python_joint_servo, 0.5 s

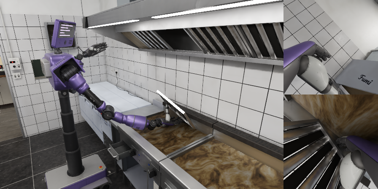R joints 31 11 26 40 -60 34 -129, 1029 -660 1040, 77 3 63, 63 0 -77, 168, tips -33 -41 190, 42 230 189, 6 239 198, -27 226 194, -58 200 167. L joints 20 28 25 140 49 -53 82, 658 430 1706, 62 -77 16, -70 -63 -34, 168, tips 26 19 216, 37 -182 218, 7 -183 219, -22 -184 213, -49 -181 180. Torso joints 714. Camera -252 -1957 1845, 51 80 -32, 84 -55 -3
right.servo_j([0.542, 0.183, 0.446, 0.705, -1.049, 0.590, -2.259])
right.gripper.move(0.168)
right.move_thumb(-0.033, -0.041, 0.190)
right.move_index(0.042, 0.230, 0.189)
right.move_middle(0.006, 0.239, 0.198)
right.move_ring(-0.027, 0.226, 0.194)
right.move_little(-0.058, 0.200, 0.167)
left.servo_j([0.353, 0.485, 0.438, 2.444, 0.848, -0.932, 1.436])
left.gripper.move(0.168)
left.move_thumb(0.026, 0.019, 0.216)
left.move_index(0.037, -0.182, 0.218)
left.move_middle(0.007, -0.183, 0.219)
left.move_ring(-0.022, -0.184, 0.213)
left.move_little(-0.049, -0.181, 0.180)
torso.move(0.714)

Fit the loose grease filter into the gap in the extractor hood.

right.servo_j([0.519, 0.166, 0.445, 0.777, -1.043, 0.557, -2.230])
right.move_thumb(-0.029, -0.038, 0.194)
right.move_index(0.044, 0.219, 0.196)
right.move_middle(0.011, 0.236, 0.198)
right.move_ring(-0.026, 0.226, 0.194)
right.move_little(-0.060, 0.203, 0.163)
left.servo_j([0.350, 0.485, 0.441, 2.445, 0.850, -0.930, 1.434])
